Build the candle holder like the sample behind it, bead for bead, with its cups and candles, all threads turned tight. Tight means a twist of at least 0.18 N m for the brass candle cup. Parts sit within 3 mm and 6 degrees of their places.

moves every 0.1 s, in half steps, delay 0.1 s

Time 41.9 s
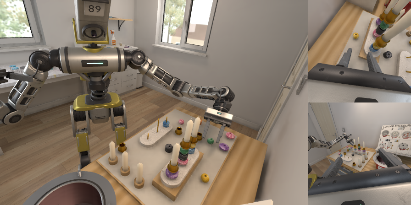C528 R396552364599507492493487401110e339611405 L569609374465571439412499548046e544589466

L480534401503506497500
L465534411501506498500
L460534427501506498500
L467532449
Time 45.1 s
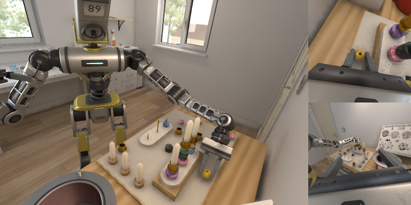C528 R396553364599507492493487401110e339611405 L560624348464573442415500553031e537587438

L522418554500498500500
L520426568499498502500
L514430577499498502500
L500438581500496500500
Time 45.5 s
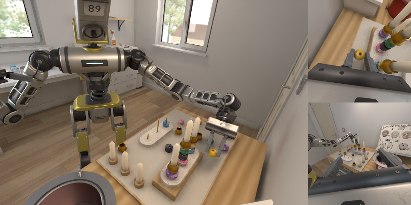C528 R396552364599507492493487401110e339611405 L564607359465573441414500552031e542585448

L485444583
L463452579499498502500e508506581
L445458572501498502500e501510579
L425468560501498502500e495512571
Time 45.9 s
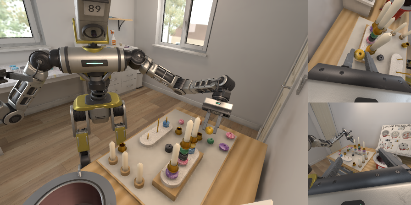C528 R396552364599507492493487401110e339611405 L561595377467573440413501549031e546585466

L412476546500498500500e490514559
L402486531500498500500
L399496519499498502500
L405508506499498502500
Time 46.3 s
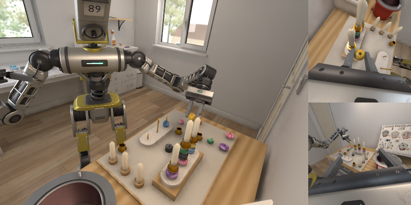C528 R396552364599507492493487401110e339611405 L543589387468573440412501548031e545588479

L417518500499498502500
L443526496499498502500
L466528497
L487518496
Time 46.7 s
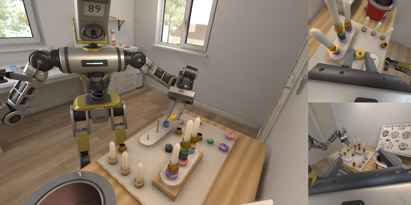C528 R396553364599507492493487401110e339611405 L526592388469573439411500546031e541592482

L496506499
L500500500
hold
B500500501
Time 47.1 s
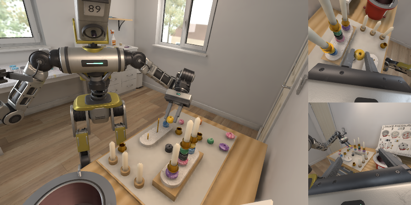C528 R396552364599507492493487401110e339611405 L524595388468573439411500546031e540593482

B500500508
B500500521
R502500501 L502500501 B500500535
B500500548
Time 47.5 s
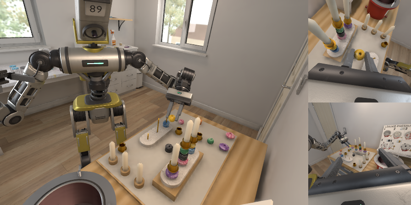C528 R400553363600507496497487401110e340611403 L527595392471573438409500542031e540593485

R502500501 L501500502500498500500 B500500560
B500500568
R502500501 B500500572
B500500574
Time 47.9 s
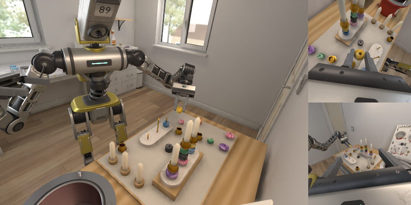C528 R419553361599507514515487402110e352611389 L539595413483573433403500524031e534594505

B500500573
B500500568
B500500559
B500500548
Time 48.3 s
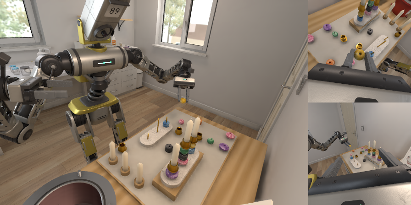C528 R441553362594507535535487407110e369611376 L547595438498573431400500503031e523594528

B500500536
R498500499 B500500522
L501500498
R497500497 L499500496
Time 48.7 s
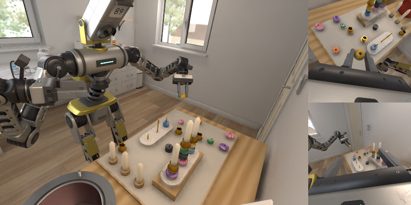C528 R450553365590507543544487411110e379611370 L548595450504573432400500494031e515594539

hold
R500500500
L501500502500502500500
hold
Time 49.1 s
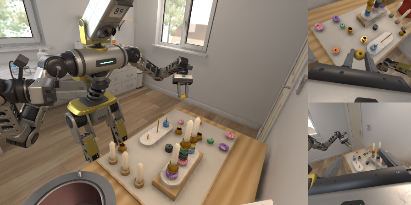C528 R450552364590507543543487411110e379611370 L548595449504573432400500494031e515594539

L500500500
hold
hold
L490508491500496500500
L478520481500490500500
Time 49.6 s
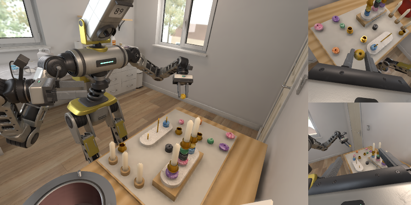C528 R450553364590507543543487411110e379611370 L548595449504573432400500495031e515593539

L463534469500486500500
L453542460500482500500
L450542457500480500500
L453538462500480500500
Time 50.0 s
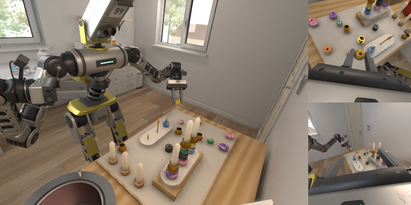C528 R450553364590507543543487411110e379611370 L540602442511573433401500483031e512598538

L463530471500486500500
L475520478498490499500
L487510488
hold
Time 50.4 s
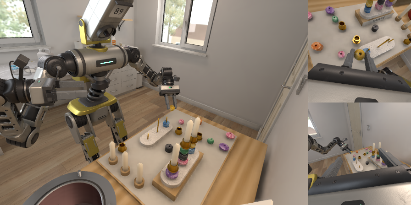C528 R450553364590507543543487411110e379611370 L533608436518573434404500473031e509603534

hold
hold
L493500488
L485502471
L478502461
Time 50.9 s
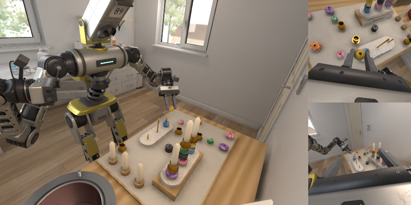C528 R450552364590507543543487411110e379611370 L532608435518573434404500473031e509604533

L476504458
L481508465
L488514478
L494516490
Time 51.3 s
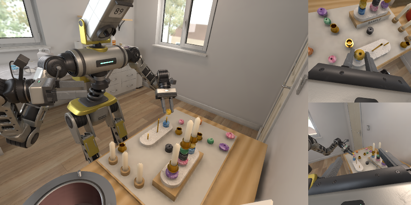C528 R450553364590507543543487411110e379611370 L528609427518573434404500473031e510608524

L499514498
L500514500
L499514502
hold
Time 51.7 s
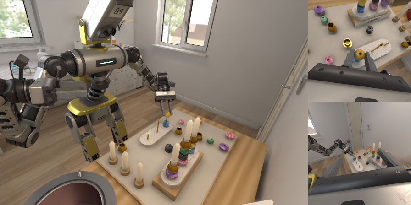C528 R450553364590507543543487411110e379611370 L527613426518573434404500473031e509609524

L502502501
hold
hold
L500518500
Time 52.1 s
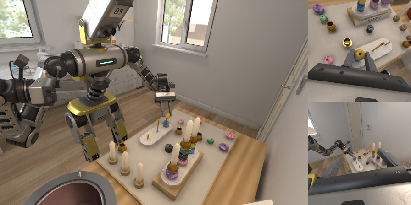C528 R450553364590507543543487411110e379611370 L527614426518573434404500474031e508609524

L500534500
L501536502502498501500
L499526502
L499516502e489506501
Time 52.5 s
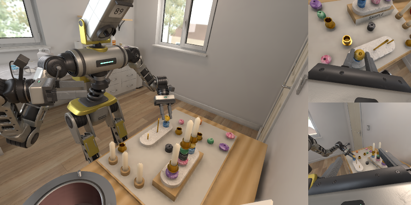C528 R450553364590507543543487411110e379611370 L527619425518573434404500473031e506610526

L502506501500500500520e492504500
Le498502499
L500500500
hold
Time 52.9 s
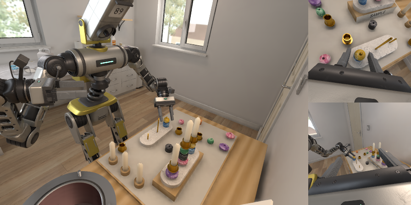C528 R450553364590507543543487411110e379611370 L527621426518573434404500473051e504611526

L500496500
L501480496
L507464491500496500500
L522454475498490499500
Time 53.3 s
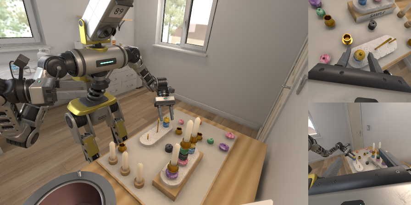C528 R450552364590507543543487411110e379611370 L527619425518573434404500473051e505611526

L539454459496484499500
L559464444496480499500
L574480436496478499500
L584496436495478496500
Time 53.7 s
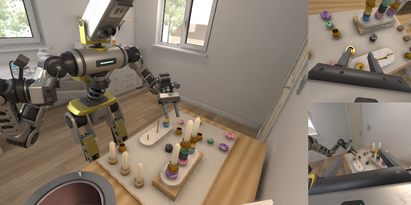C528 R450552364590507543543487411110e379611370 L535610417526572435407500463051e511611512

L587506441495478496508
L591512449495476496500
L595516452495476496500
L597520459495476496500e505492445
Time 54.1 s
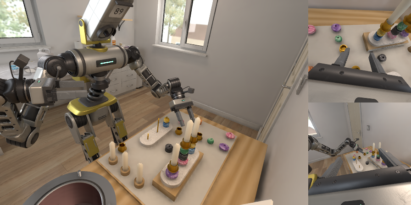C528 R450553364590507543543487411110e379611370 L553611404538569438415500448059e515610498

L599524465495476496500e508488450
L601526472495476496500e522474465
L602526479497478495500e535462472
L596524485497478495500e537458479
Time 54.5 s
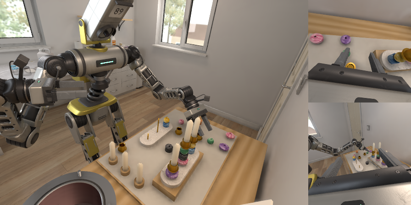C528 R450553364590507543543487411110e379611370 L574615396549566443425499434059e518606488

L585522493497480497500e534458483
L566518500497484497500e526464489
L547512503497490497500e518474495
L524508503e511486499
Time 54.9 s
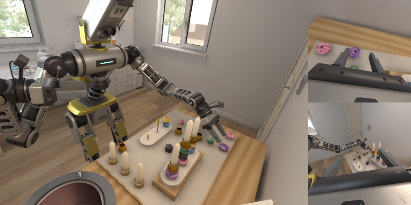C528 R450552364590507543543487411110e379611370 L592620393558564450435500424059e525597483

L508504502500498500500
hold
hold
L503514497
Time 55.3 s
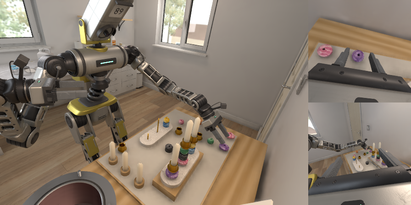C528 R450553364590507543543487411110e379611370 L595621394560563451437500423059e527595483

L505530495
L506542493
L508542494
L507534496
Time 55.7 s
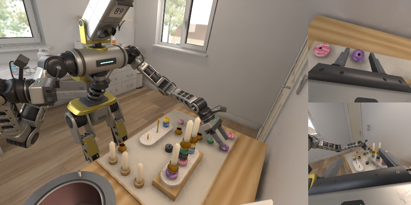C528 R450553364590507543543487411110e379611370 L596626393560564451437500423059e526596481

L505522497
L501512498
hold
L500502500
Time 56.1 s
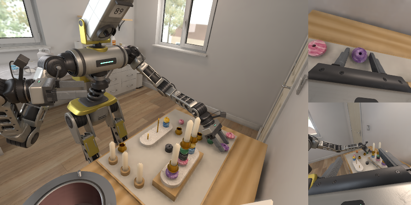C528 R450553364590507543543487411110e379611370 L597631392560563451437500423059e525596479

L502500501501500498460
L500500500501500498460
L500500500500500500460
L500500500
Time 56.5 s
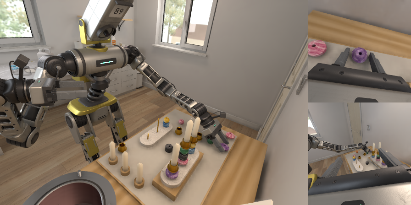C528 R450553364590507543543487411110e379611370 L597632392560563451437500423059e525597479

hold
L500500500500500500460
L498496499500500500490
L494482500500500500490
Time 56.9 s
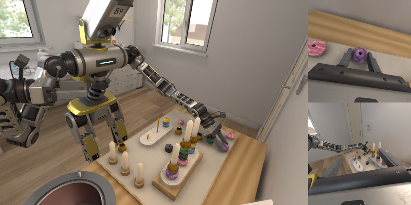C528 R450553364590507543543487411110e379611370 L597632392560563451437500423045e525597479

L485466502500500500490
L460452503e512496530
L433448502500498500500e509500536
L414448503e507502533
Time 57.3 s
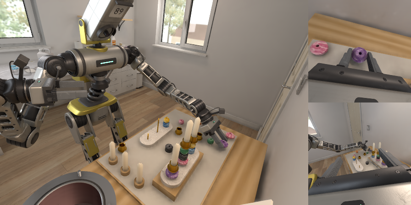C528 R450553364590507543543487411110e379611370 L593625392560563451437500423045e526596483

L406450503500498500500e512492530
L399454505500498500500e520480526
L397456504499498502500e520472516
L397460504499496502500e519470505
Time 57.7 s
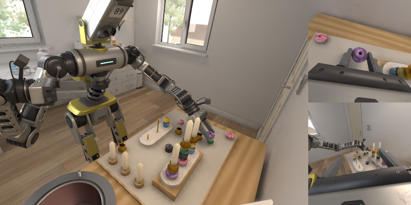C528 R450553364590507543544487411110e379611370 L573614393561563452438500422045e528595489

L397464504e517470492
L395468506e514474485
L393470505500498500500e510476472
L391474503500496500500e506476458
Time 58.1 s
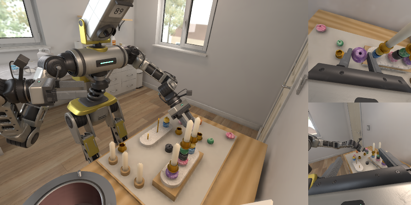C528 R450553364590507543543487411110e379611370 L551607395562563453439500420045e532589489

L391480503e500478448
L391494503502498501500e495480443
L393508503502498501500e492482440
L410528504500496500500e490484445
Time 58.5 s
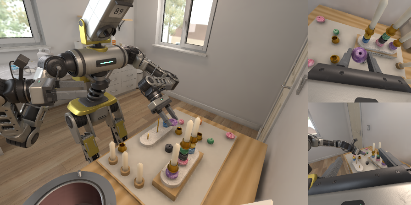C528 R450552364590507543543487411110e379611370 L528603396563563454441500419045e532585479

L431546503e490486456
L460552501e495486474
L483546501e499488487
L496528501e501494496
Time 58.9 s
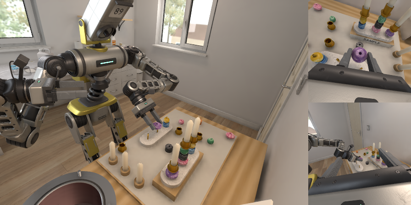C528 R450552364590507543543487411110e379611370 L512611397564563455443500418045e530581470

Le501496498
hold
hold
L480500498e493494481
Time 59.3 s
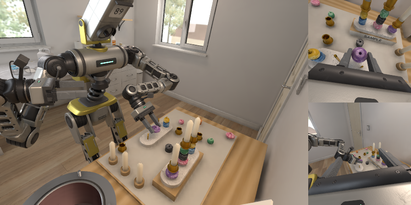C528 R450552364590507543543487411110e379611370 L512615397564563455443500418045e531580470

L459502499e487488463
L457508498e486484461
L469516500e488484468
L484518500e493486479
